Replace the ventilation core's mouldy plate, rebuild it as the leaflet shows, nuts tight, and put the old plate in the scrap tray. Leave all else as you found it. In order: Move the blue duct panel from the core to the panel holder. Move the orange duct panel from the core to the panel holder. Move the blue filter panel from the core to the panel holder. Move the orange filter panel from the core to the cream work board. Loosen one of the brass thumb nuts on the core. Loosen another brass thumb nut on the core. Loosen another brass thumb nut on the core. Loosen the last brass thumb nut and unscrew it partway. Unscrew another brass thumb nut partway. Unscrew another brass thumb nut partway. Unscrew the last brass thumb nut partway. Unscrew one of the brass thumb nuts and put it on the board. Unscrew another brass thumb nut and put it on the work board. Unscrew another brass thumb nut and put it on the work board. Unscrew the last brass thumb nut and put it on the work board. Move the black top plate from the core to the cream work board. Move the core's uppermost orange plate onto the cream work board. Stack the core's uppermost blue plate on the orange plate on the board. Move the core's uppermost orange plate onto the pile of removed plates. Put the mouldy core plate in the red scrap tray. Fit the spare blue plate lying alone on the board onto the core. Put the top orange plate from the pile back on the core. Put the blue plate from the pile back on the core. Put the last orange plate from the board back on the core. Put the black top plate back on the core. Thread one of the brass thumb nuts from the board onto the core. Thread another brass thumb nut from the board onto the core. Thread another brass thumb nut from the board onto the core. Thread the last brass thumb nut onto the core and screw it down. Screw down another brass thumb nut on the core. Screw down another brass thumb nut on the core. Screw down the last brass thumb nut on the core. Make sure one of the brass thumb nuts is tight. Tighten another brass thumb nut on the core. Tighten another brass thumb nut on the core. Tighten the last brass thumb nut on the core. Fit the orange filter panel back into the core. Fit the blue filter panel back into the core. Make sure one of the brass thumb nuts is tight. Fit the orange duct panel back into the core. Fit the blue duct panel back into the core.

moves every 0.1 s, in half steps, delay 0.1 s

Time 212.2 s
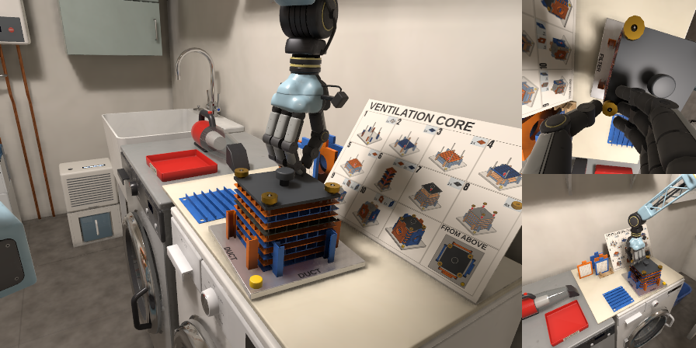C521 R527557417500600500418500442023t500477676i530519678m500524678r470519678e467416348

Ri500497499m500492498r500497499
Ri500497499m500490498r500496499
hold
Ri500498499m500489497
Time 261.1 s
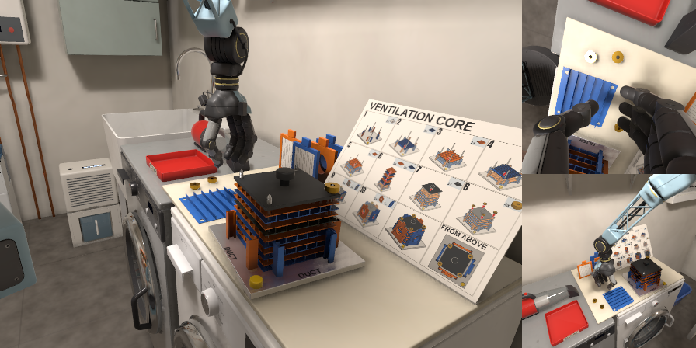C521 R487570461500600501576500565034t500470675i530527678m500528678r470527678e446420388

R549456431497594501500
R550456430500596500500
R550458430500596500500
R548458429497596501500
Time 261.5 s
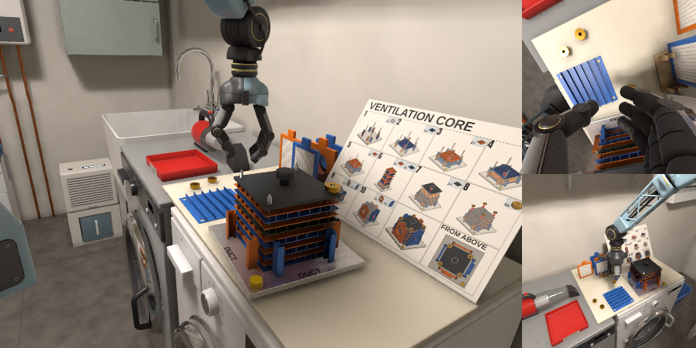C521 R498561446500600501600500499034t500470675i530527678m500528678r470527678e440414381

R550458430497596501500
R550458430497596501500
R550462430498594499500
R551466428498594499500
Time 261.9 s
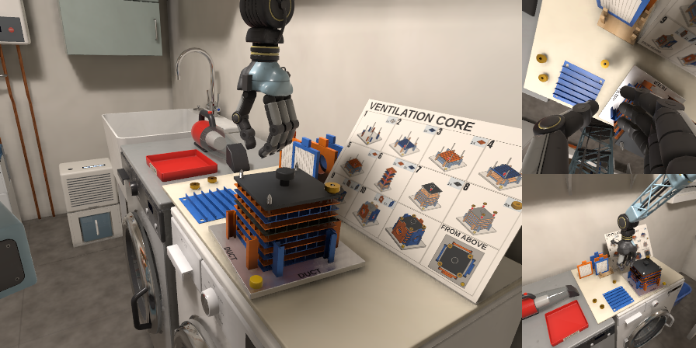C521 R509551431499600500574501433034t500470675i530527678m500528678r470527678e436410376

R554472427500596500500
R556480424499596502500
R555490421497596501500
R555498421497596501500
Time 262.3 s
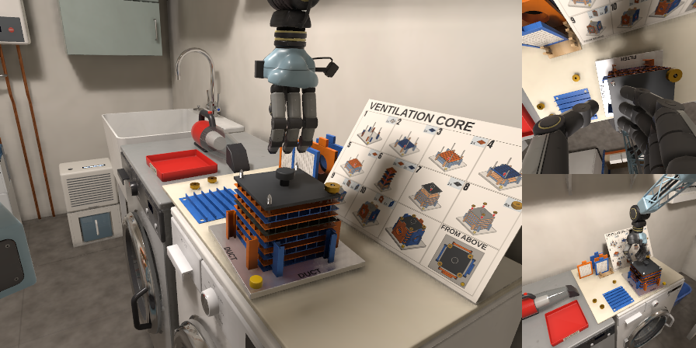C521 R520545415499600501512501401034t500470675i530527678m500528678r470527678e435409374

R553502424498592499500e519510507
R553504429498588499500
R547508435498580499500
R539512444498570499500
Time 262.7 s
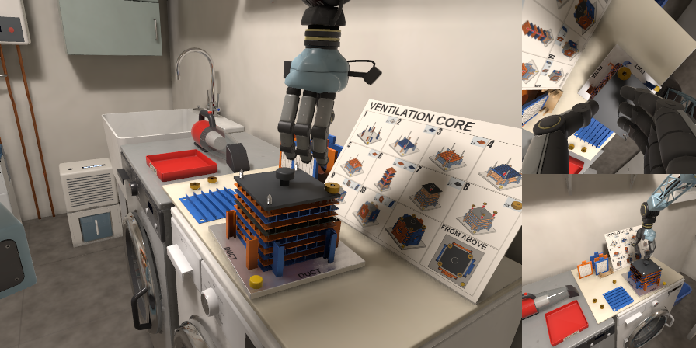C521 R532545399500600500445500416034t500470675i530527678m500528678r470527678e439411375

R531518455500558500500
R523522467500548500500
R514524480498534499500
R504526493
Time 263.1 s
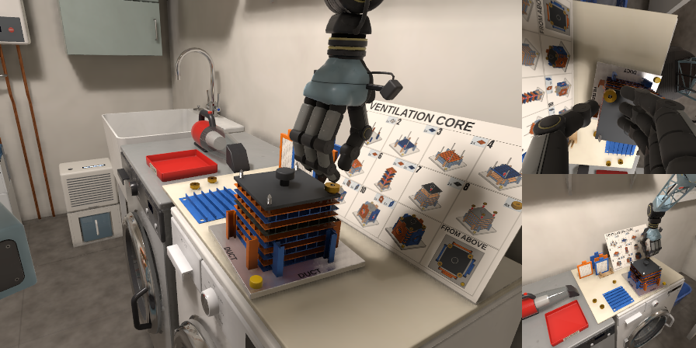C521 R539549389499600501414500449034t500470675i530527678m500528678r470527678e444415379

R501522498
R501510498500500500500
R500502500
hold
